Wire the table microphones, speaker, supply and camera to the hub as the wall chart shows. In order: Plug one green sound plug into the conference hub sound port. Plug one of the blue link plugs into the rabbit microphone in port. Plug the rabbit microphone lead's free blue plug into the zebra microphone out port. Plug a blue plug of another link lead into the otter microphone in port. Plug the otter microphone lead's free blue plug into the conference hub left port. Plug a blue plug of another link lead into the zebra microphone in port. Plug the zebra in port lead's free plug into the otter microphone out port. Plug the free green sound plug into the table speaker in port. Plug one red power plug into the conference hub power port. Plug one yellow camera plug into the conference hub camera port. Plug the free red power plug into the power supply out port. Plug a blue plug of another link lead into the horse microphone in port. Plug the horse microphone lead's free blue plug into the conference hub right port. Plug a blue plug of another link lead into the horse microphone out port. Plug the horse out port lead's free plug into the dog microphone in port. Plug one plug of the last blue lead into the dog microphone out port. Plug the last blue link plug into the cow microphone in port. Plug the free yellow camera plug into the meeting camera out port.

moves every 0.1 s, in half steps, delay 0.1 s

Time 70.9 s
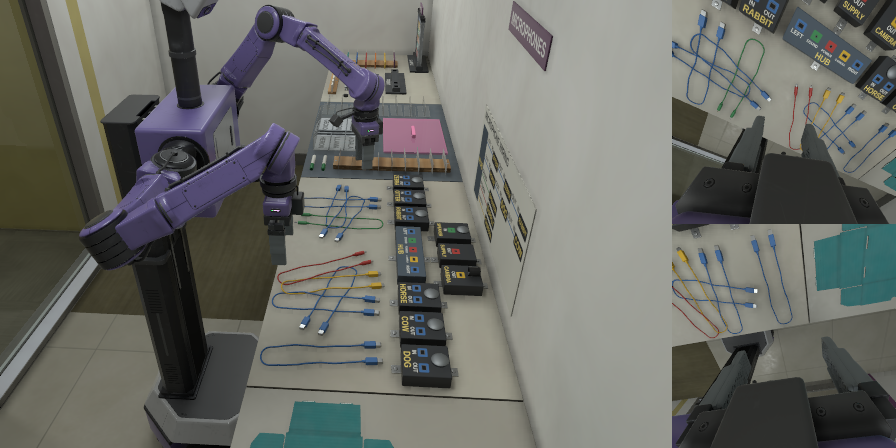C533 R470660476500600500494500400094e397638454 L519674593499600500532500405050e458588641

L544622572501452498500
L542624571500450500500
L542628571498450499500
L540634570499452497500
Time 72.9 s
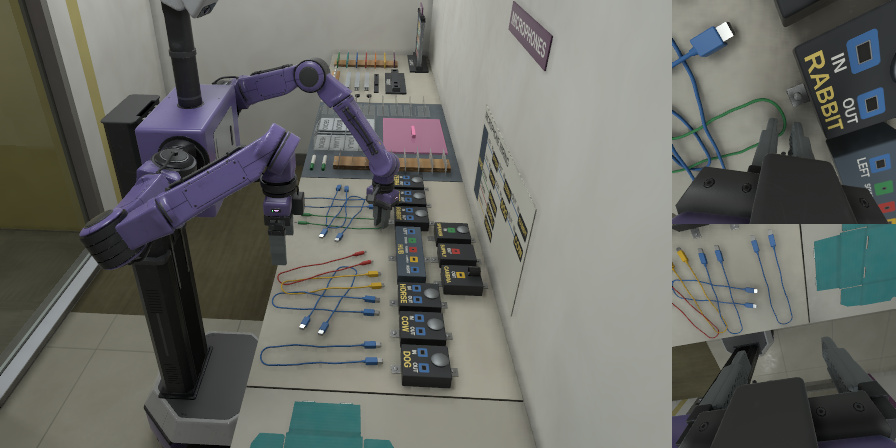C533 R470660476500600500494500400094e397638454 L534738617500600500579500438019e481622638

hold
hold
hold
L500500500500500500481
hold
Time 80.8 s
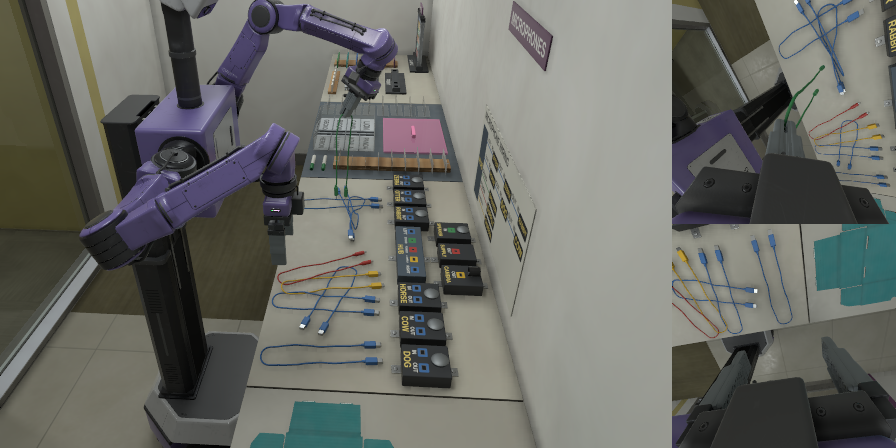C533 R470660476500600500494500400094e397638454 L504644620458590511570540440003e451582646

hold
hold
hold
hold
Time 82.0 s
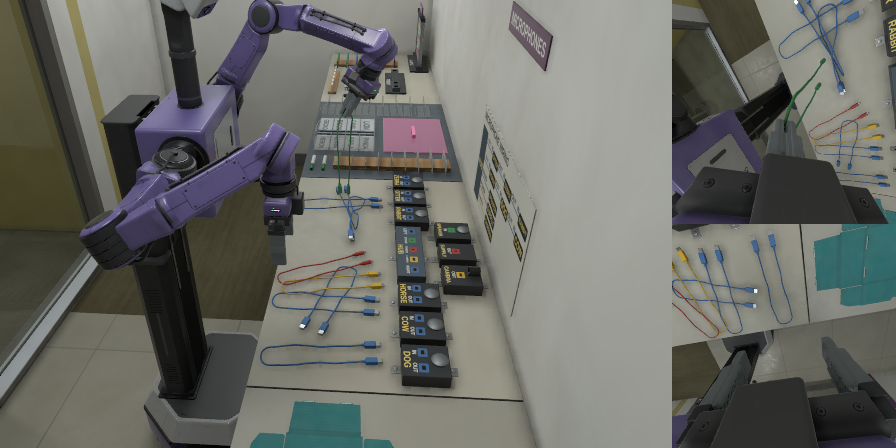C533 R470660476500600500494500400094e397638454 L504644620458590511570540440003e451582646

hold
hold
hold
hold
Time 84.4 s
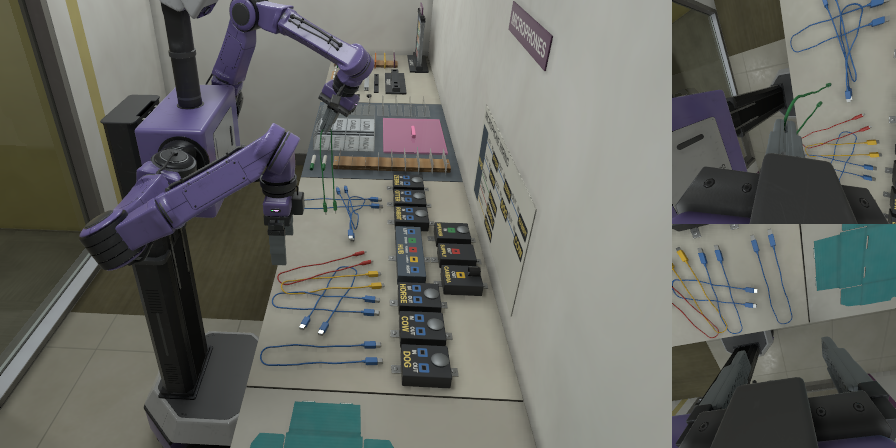C533 R470660476500600500494500400094e397638454 L485653605463591521584542467003e437577636

L419546430525468483500e477498473
L440548439521472483500e494504472
L472554448514476485500e512512467
L501558458509480487500e531518470
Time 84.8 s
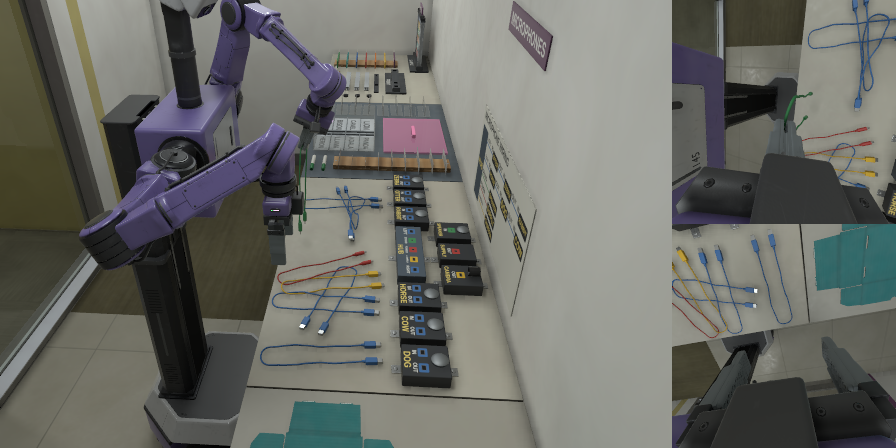C533 R470660476500600500494500400094e397638454 L472661594468591528593536489003e435577631

L535564468505486489500e552528475
L565568478499492490500e566536476
L592576484497496491500e574548474
L613584488492500490500
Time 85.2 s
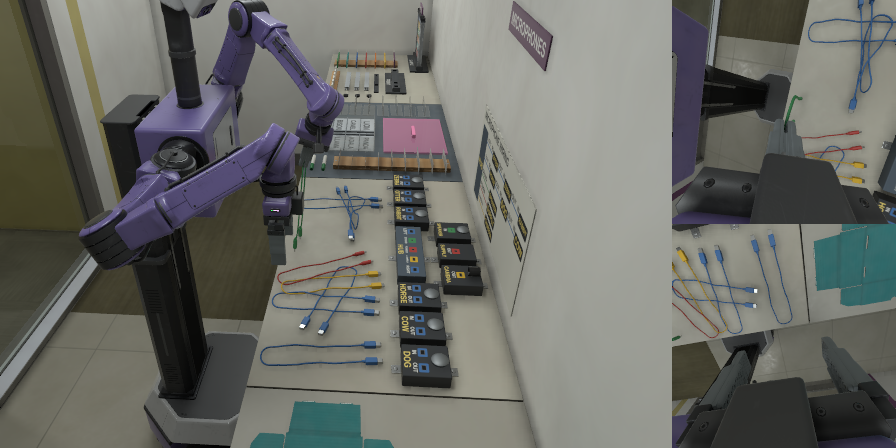C533 R470660476500600500494500400094e397638454 L478671589471591528595531497003e445582627

L624594490490500489500e590570480
L630604492490502489500e601582492
L628616495489502488500e597592494
L623624495489500488500e588600490
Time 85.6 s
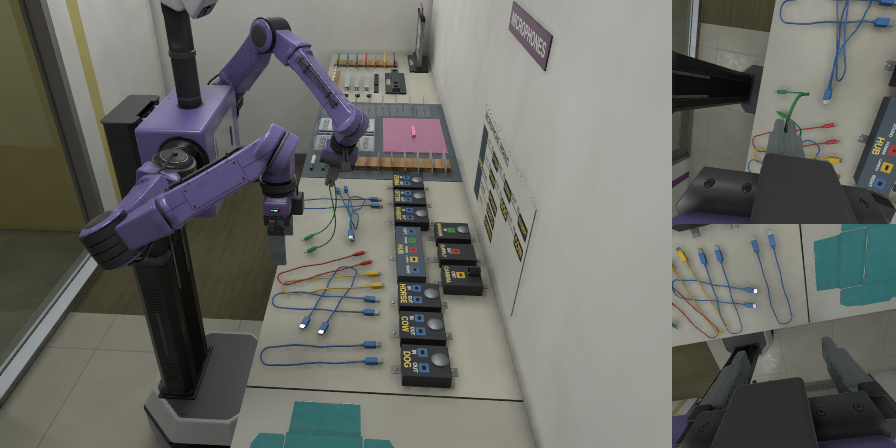C533 R470660476500600500494500400094e397638454 L498687587476594524596526497003e461595624

L616632495487500487500e576606486
L607634494487500487500e566610486
L596634496488502485500e556612487
L586630497488502485500
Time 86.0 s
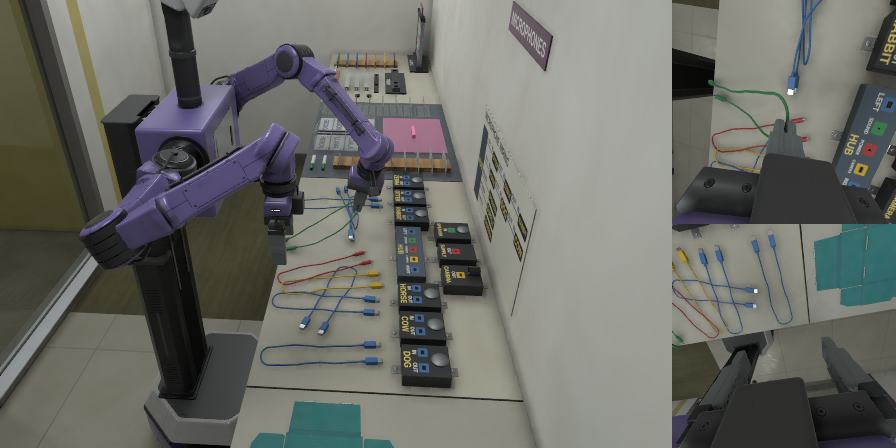C533 R470660476500600500494500400094e397638454 L517708586481597518598520496003e473614621

L573620498489502488500
L563606498490500489500
L553588499492500490500
L542572499494502491500
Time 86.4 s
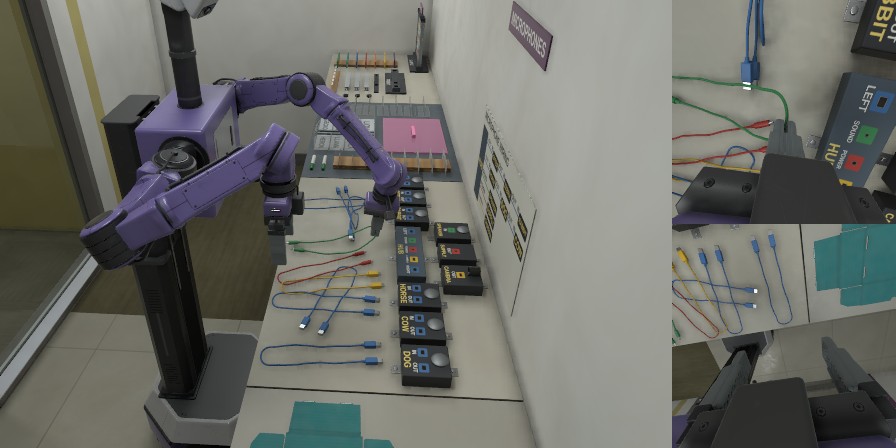C533 R470660476500600500494500400094e397638454 L528728585487598512599514495003e478631620

L532552499
L522536500498502496500
L513520502
hold
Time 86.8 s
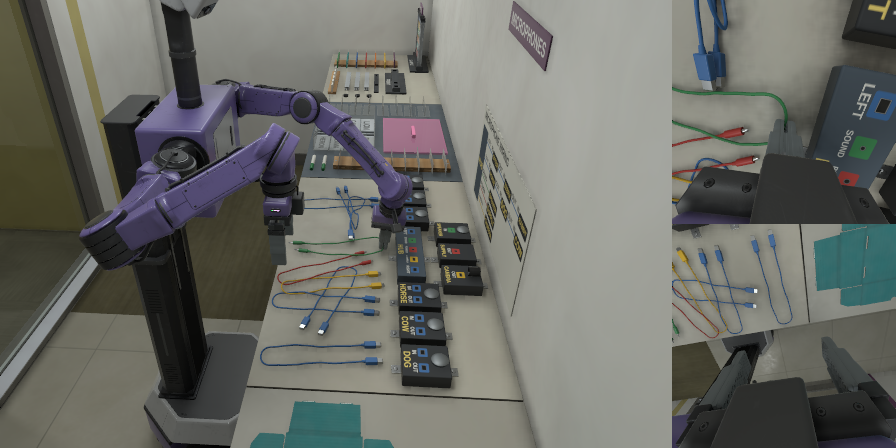C533 R470660476500600500494500400094e397638454 L533736585490599510599511494003e479640619

L502502501498500499500
hold
hold
hold
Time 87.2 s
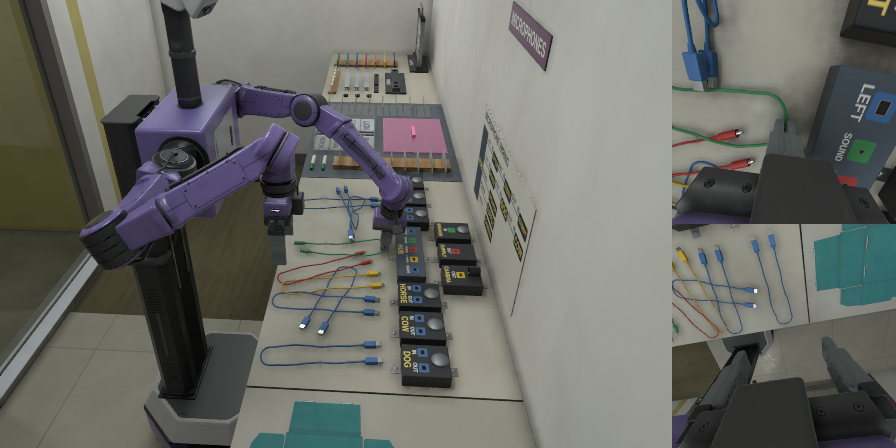C533 R470660476500600500494500400094e397638454 L534737585490599510599510494003e479640620

L500500500500500500525
hold
hold
hold
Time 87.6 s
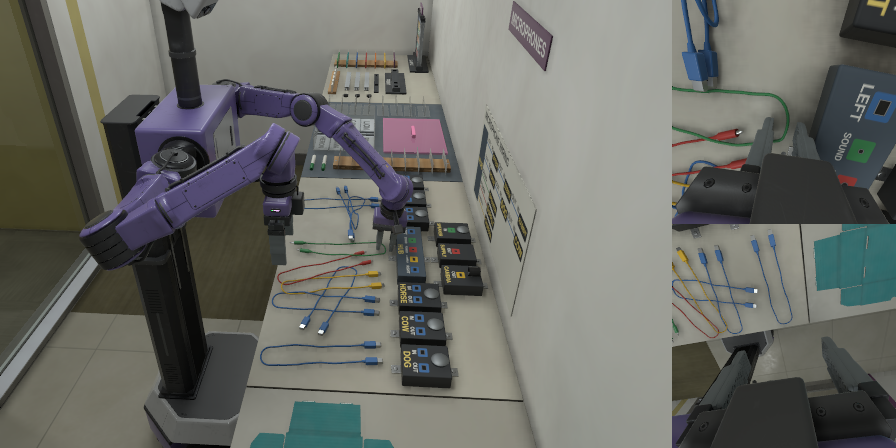C533 R470660476500600500494500400094e397638454 L534737585490599509599510494028e479640620

L500492500
L501480498
L495456497
L483430496501502503500
L460418495500510507500
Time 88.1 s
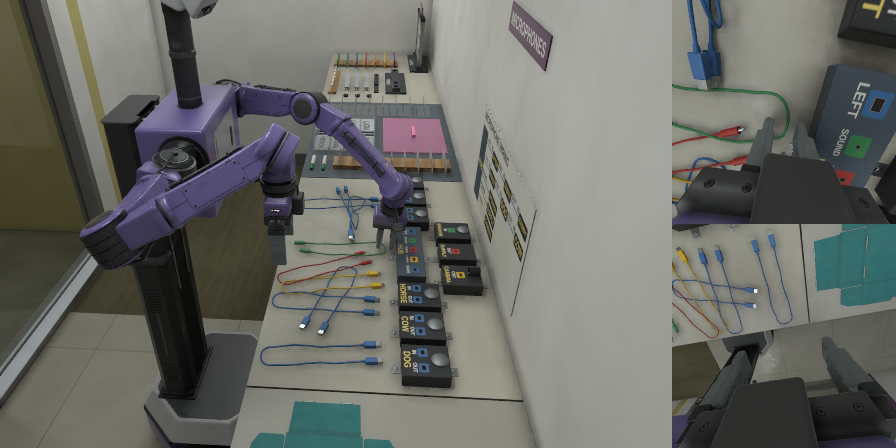C533 R470660476500600500494500400094e397638454 L534733584490599509599510493028e478634620

L431424500498524513500e489408521
L412442500496540524500
L405462500494556532500
L407476499488568540522
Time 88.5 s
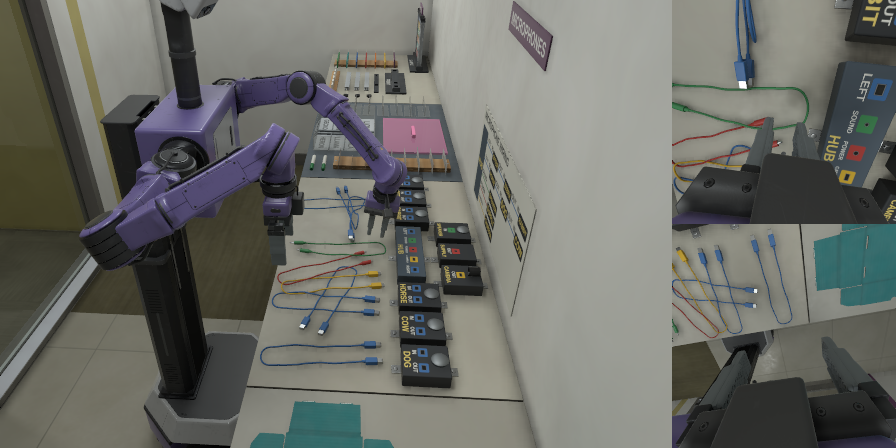C533 R470660476500600500494500400094e397639454 L523721584484598510596518479028e477621623

L410486498485574545500
L413486498481574547500
L413488498477574547500
L413486498472572546500e517520533
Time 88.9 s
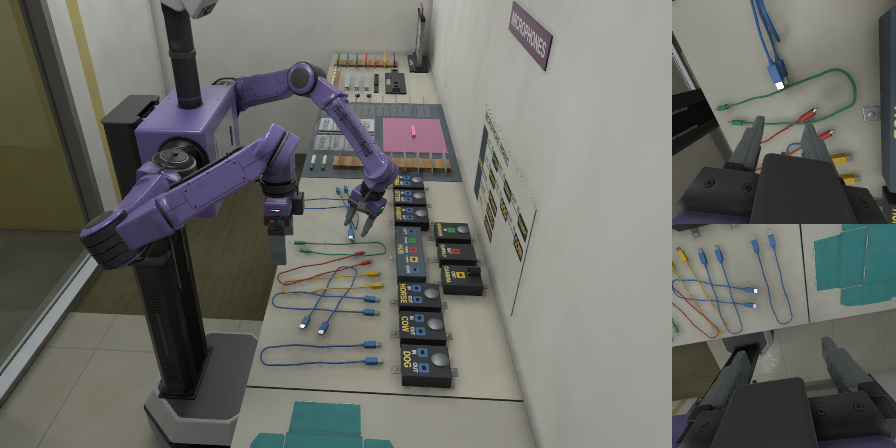C533 R470660476500600500494500400094e397638454 L508718583465593513573535441050e478622627

L413488498469570547500e518528531
L415486499467568547500e518532531
L415486499463566550500
L416486497458564549500
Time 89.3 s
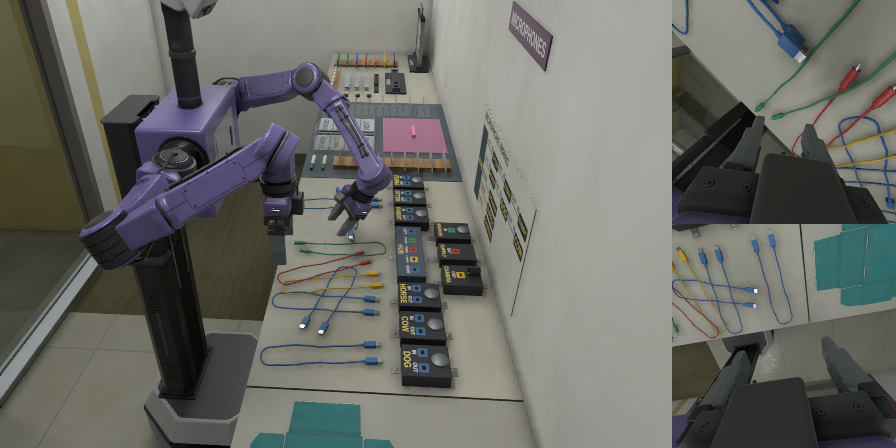C533 R470660476500600500494500400094e397638454 L494716583447584515533536413050e481626633

L416490497455560550500
L420506498456556545500
L430532497458548542500
L445548497466536533500
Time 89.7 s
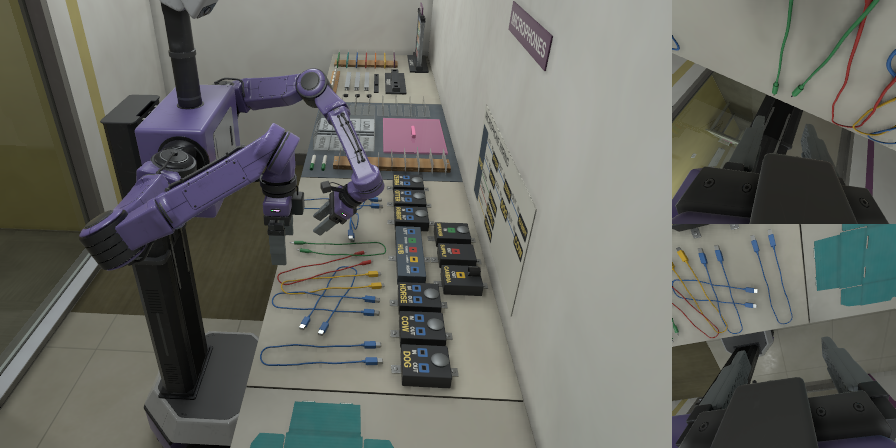C533 R470660476500600500494500400094e397638454 L480716583431571516493516402050e483633636

L462552499477522523500
L479538498487512513500
L490522501
hold
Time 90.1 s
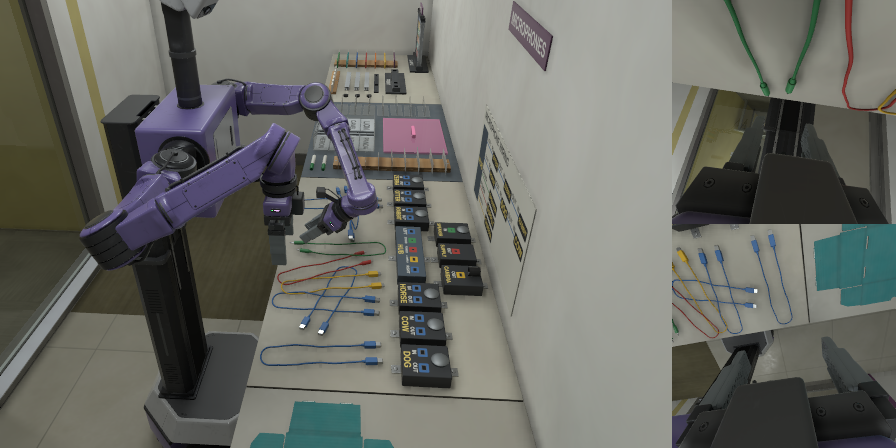C533 R470660476500600500494500400094e397638454 L474723582425563517478501402050e484642635

hold
hold
hold
L502524501500500500480e498524499
L502546501e498538492
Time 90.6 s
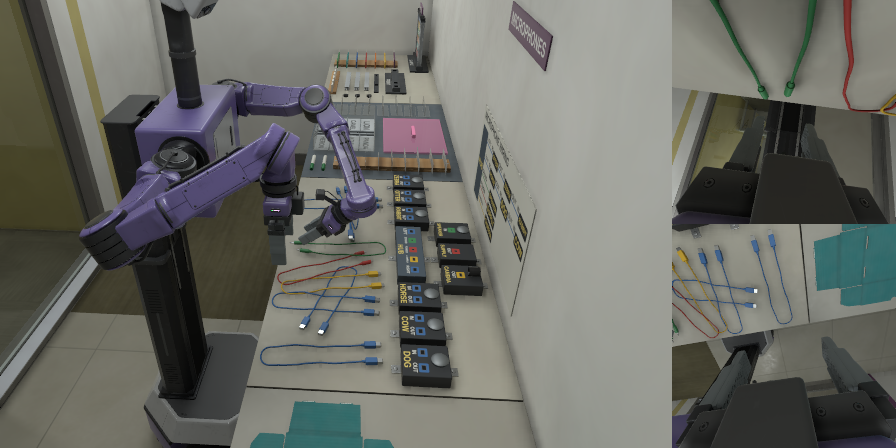C533 R470660476500600500494500400094e397638454 L474724582425563517478500402050e484642635

L501560503498502499500e498546489
L499558502e496540488
L499546502e497534491
L500534500501500498500
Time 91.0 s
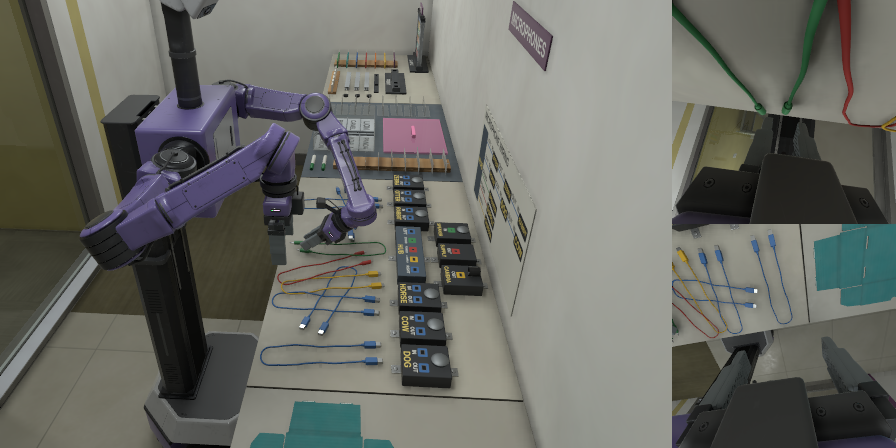C533 R470660476500600500494500400094e397638454 L474733583425564517477500403030e483650633

hold
hold
hold
hold
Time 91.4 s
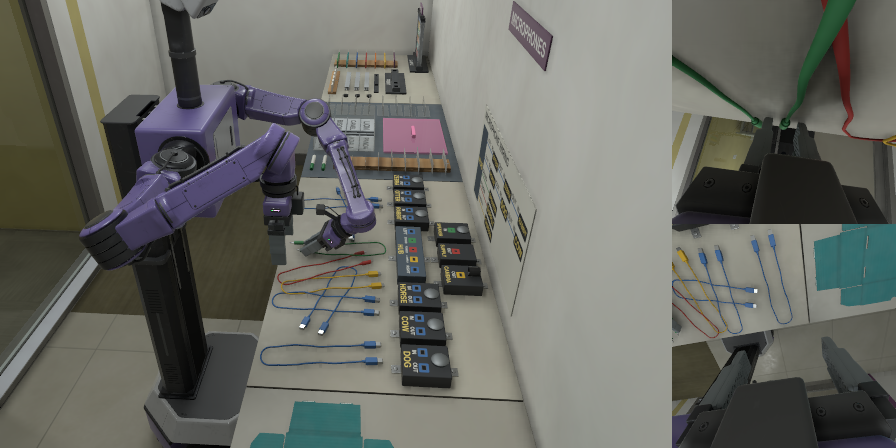C533 R470660476500600500494500400094e397638454 L474736583425564518477500403030e483651632

L500500500500500500470
hold
hold
hold
hold
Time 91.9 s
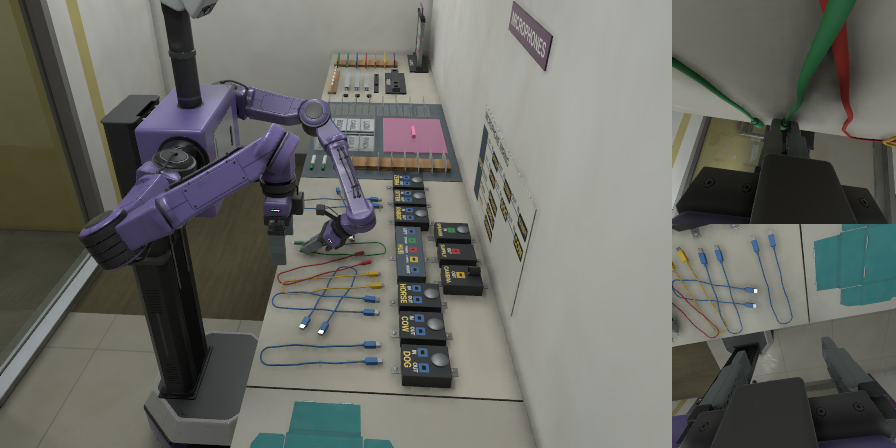C533 R470660476500600500494500400094e397638454 L474736582425564518477500403010e483651632

hold
L500488500
L500472500
L502444501499500497500
L508420503499500494500
L527410503498498482500e506420530
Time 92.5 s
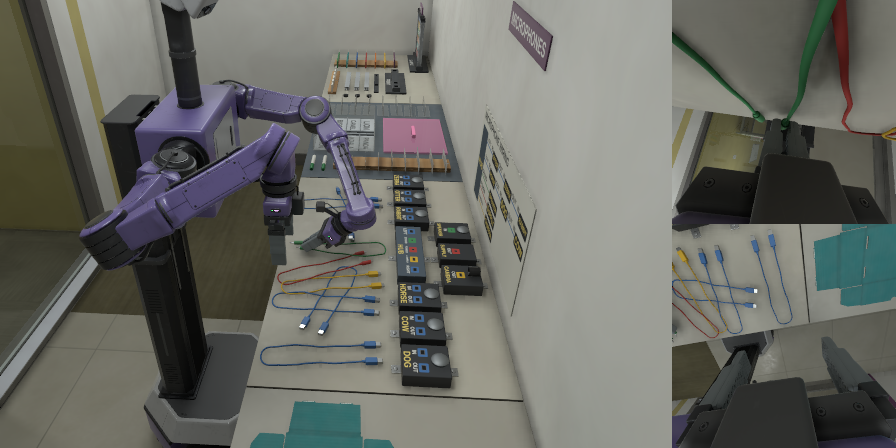C533 R470660476500600500494500400094e397638454 L474731582426565518477500403010e484645634

L550416504498498467500
L580440505495498446500
L607464505493498431500
L623484506490496420500e487422530
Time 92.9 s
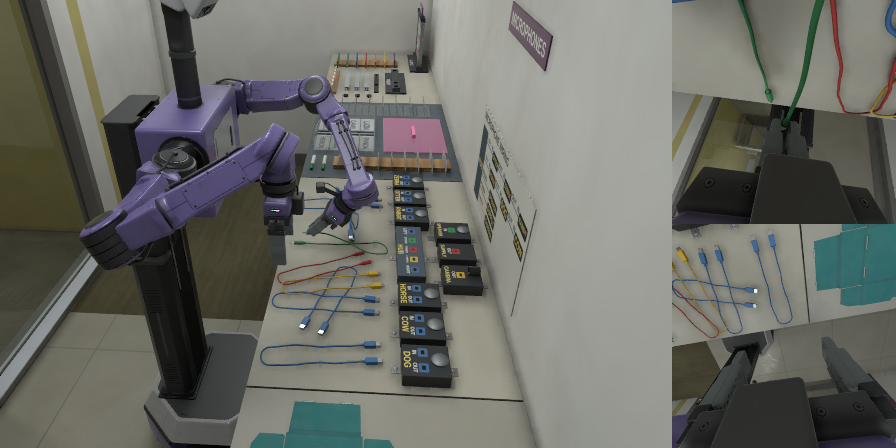C533 R470660476500600500494500400094e397638454 L483718583441579515479503402010e483630639

L633492506489496414500
L636496508488494413500
L639494507487494410500e478434515
L639492507485494409500e476438504
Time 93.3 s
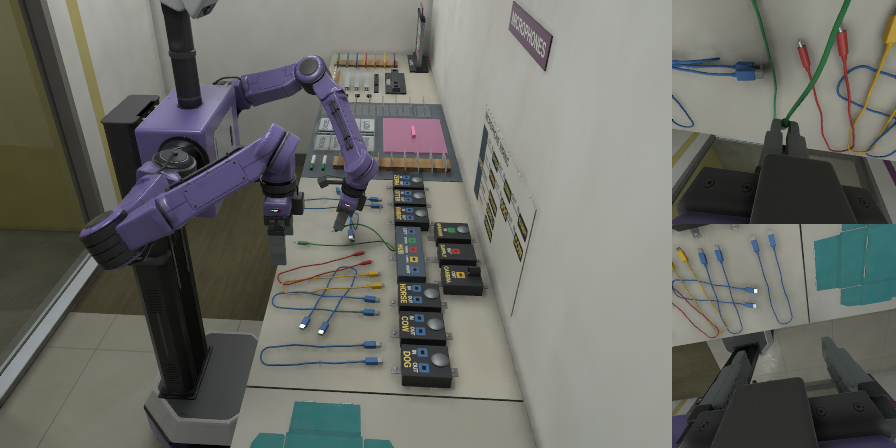C533 R470660476500600500494500400094e397638454 L505717584484598509484507401010e480618643

L640490506484494411500e474442485
L643490505484496411500e471450460
L645494504484496415500e472464436
L645506502484498425500e483496427
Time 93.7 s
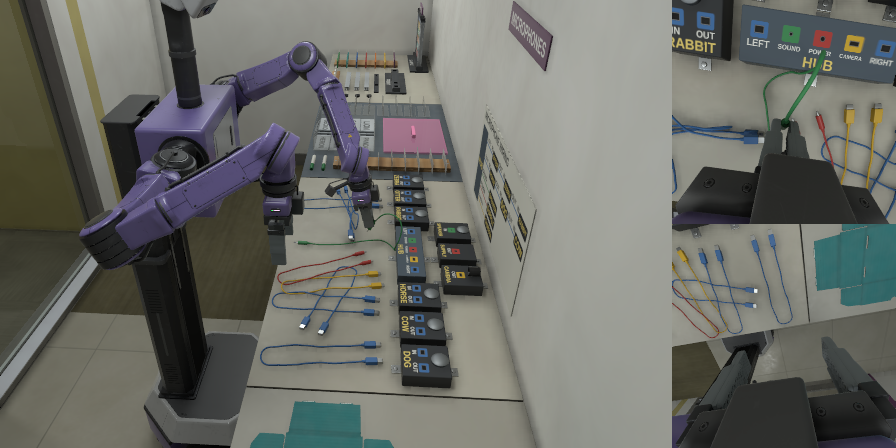C533 R470660476500600500494500400094e397638454 L528716585534594502491505401010e476610639

L639520500487498439500e499530432
L611526499491500458500e510546452
L578526498495500475500
L543522500496500488500
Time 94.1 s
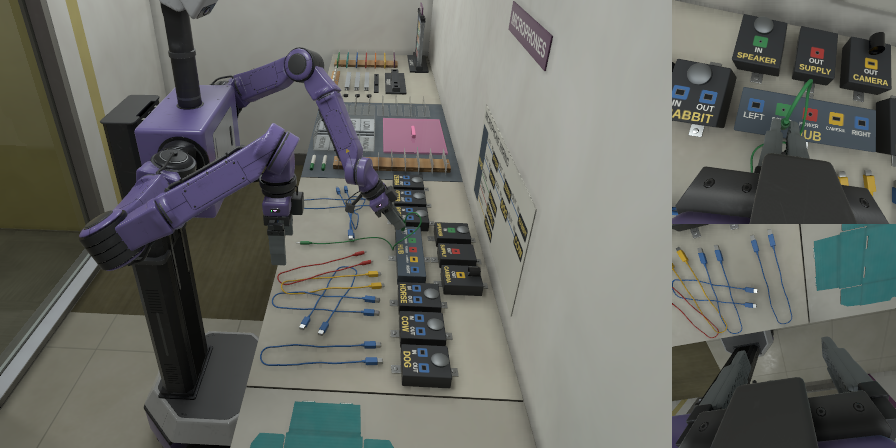C533 R470660476500600500494500400094e397638454 L550718585562578496493501400010e477615630

L519520500
L506516502
L500516500
L500516500
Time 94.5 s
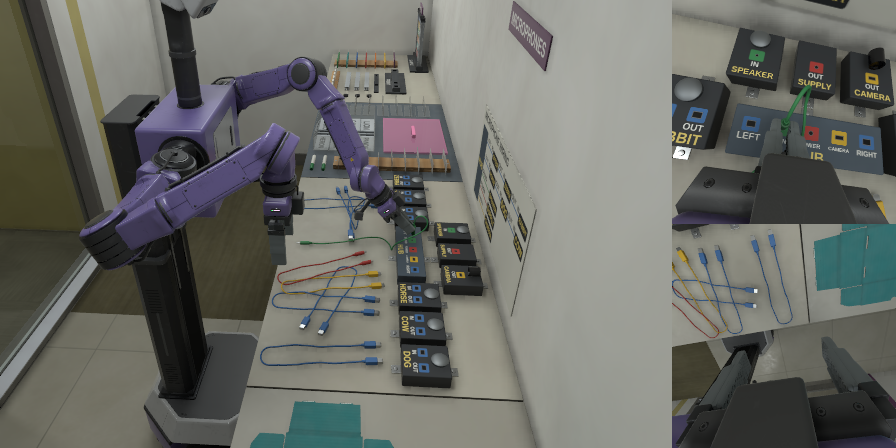C533 R470660476500600500494500400094e397638454 L553721585565576495493500400010e478619629

L500516500
hold
hold
hold
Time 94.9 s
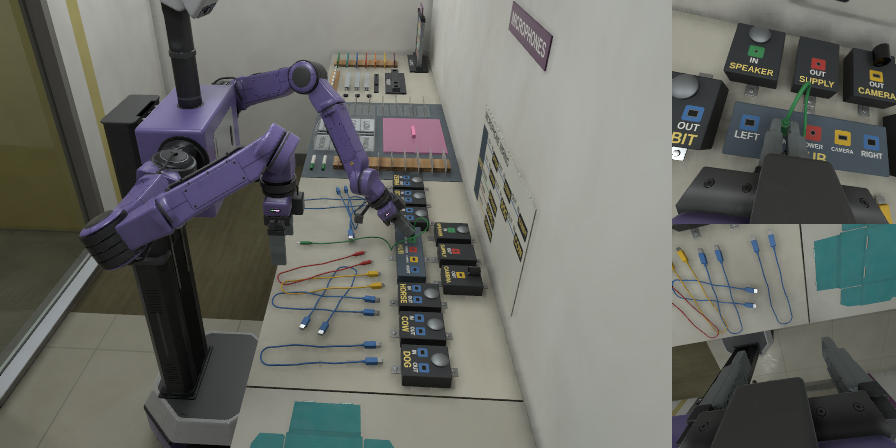C533 R470660476500600500494500400094e397638454 L554724585565576495493500400010e478620628

L500516500502500501500
L500530500
L497538501
L497538501501500503500
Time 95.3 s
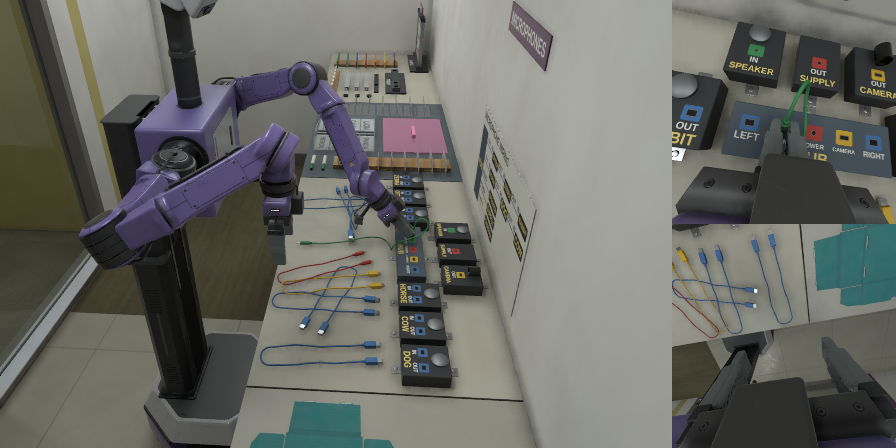C533 R470659476500600500494500400094e397638454 L554725585565576496493501400010e478622627

L494538501
L497536501
hold
L497528501
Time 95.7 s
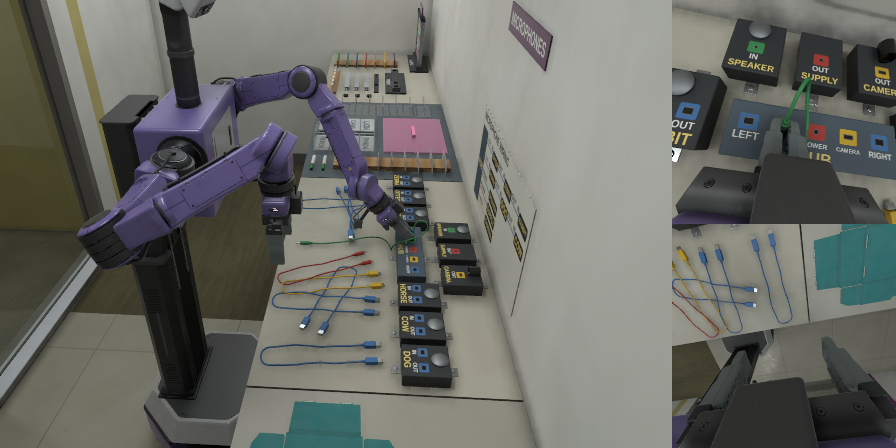C533 R469659476500600500494500400094e397638454 L553727585567574496493501400010e479623627

L499520502
L500510500
L502502501
L503496499
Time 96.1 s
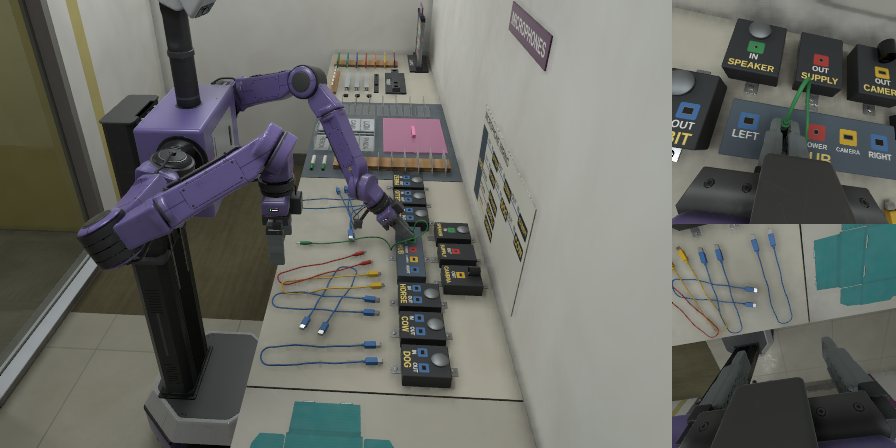C533 R470660476500600500494500400094e397638454 L553727585566575496493501400010e478622627

L503494499
hold
hold
hold
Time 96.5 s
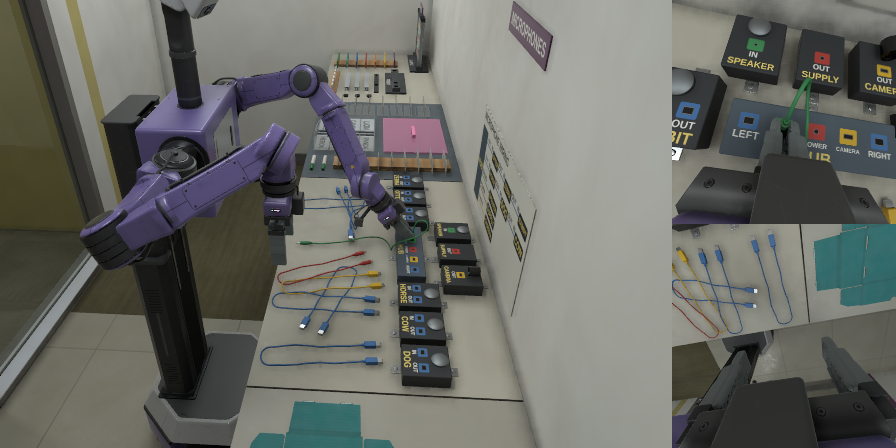C533 R470660476500600500494500400094e397638454 L553727585564577496493501400010e478622628

L503494499501500498518
hold
hold
hold
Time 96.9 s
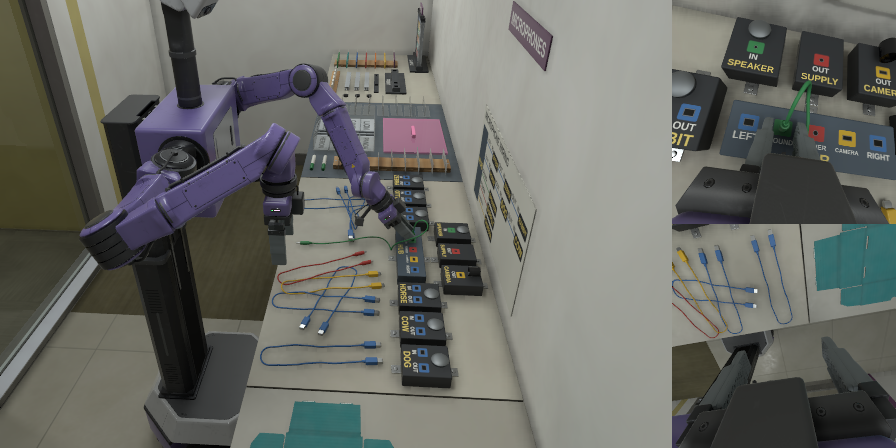C533 R470660476500600500494500400094e397638454 L554726585564577497493501400028e478622627

L496498502
L489488502
L476470504
L460446503
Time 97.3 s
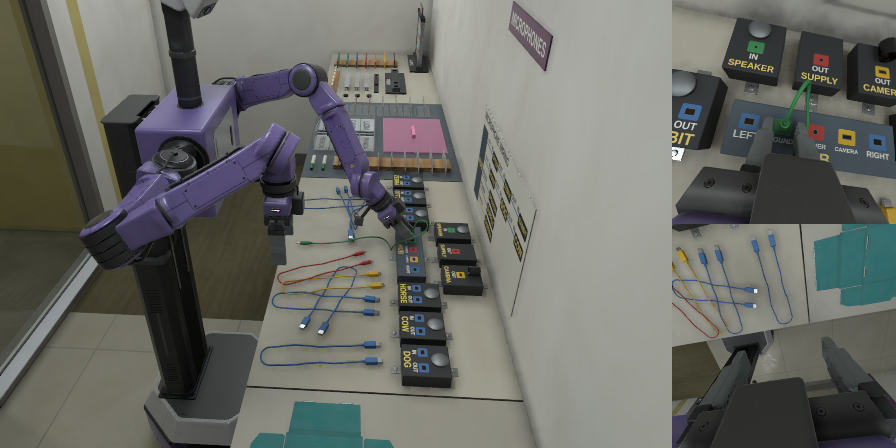C533 R470660476500600500494500400094e397638454 L553725585564577497493501400028e477620628

L450426503e470424516
L446410503e463414524
L447402504
L452400504
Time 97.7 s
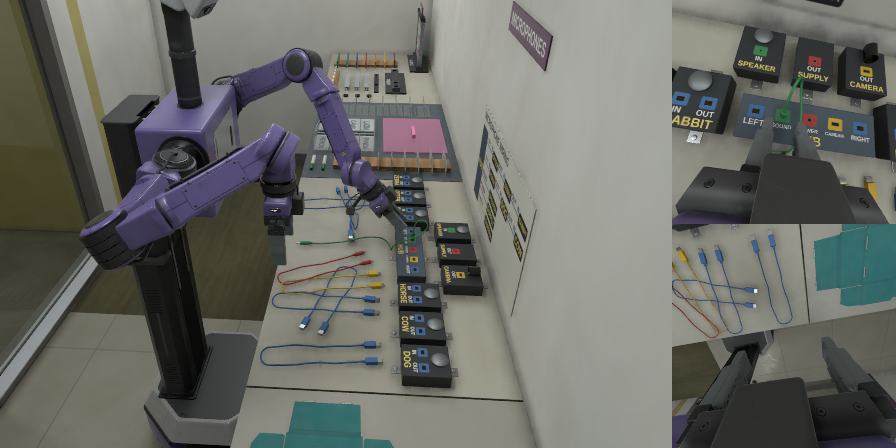C533 R470660476500600500494500400094e397638454 L545713586564577496493501400028e472606631

L459414504
L468434501
L480460501
hold
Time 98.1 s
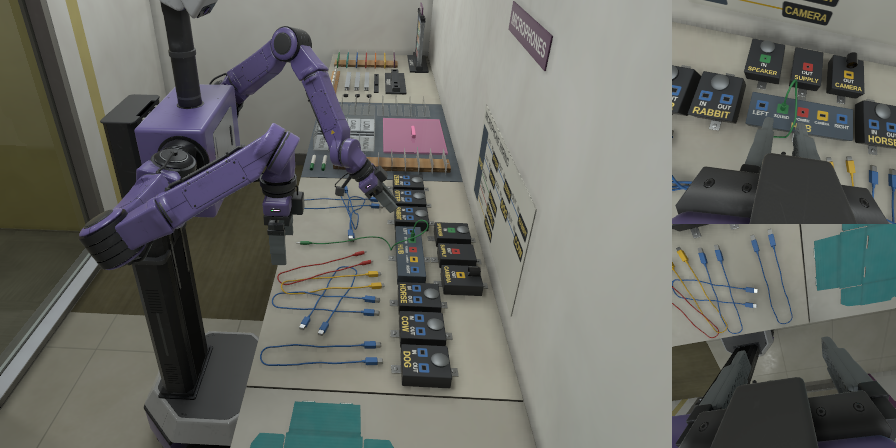C533 R470660476500600500494500400094e397638454 L538699586564577496493501400028e465596634

hold
L500498500
hold
hold
